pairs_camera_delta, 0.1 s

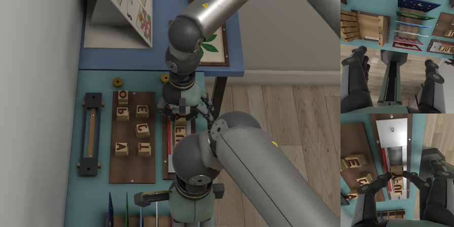R 26 6 1390, 0 55 84, 100 -2 2, 21, tips 0 -21 144, 23 78 145, 0 18 146, -23 77 145. L 30 196 1026, -5 55 84, -9 -83 54, 126, tips 0 76 145, 23 -74 147, 0 -74 147, -23 -74 147. Base. Camera 1214, 5 -55 -84

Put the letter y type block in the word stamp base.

R: position x=-1 y=+4 z=+0 rotation rx=-0.2 ry=-0.1 rz=+0.6 grip=-15 thumb thumb_x=+0 thumb_y=+11 thumb_z=-3 index index_x=+0 index_y=+1 index_z=+0 middle middle_x=+0 middle_y=-16 middle_z=-6 ring ring_x=+0 ring_y=+1 ring_z=+0 | L: position x=+0 y=+0 z=+0 rotation rx=+0.0 ry=+0.1 rz=-0.1 | base forward=+0 left=+0 turn_left=+0.0
